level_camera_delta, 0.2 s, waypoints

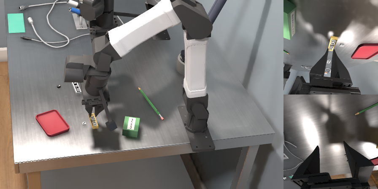R -6 837 1341, 3 100 1, 22 0 -98, 75. L -62 912 1076, -16 89 43, -95 -2 -30, 15. Camera 939, 6 61 79, 100 -9 0

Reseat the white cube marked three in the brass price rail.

R500500500 L500501503500500500500
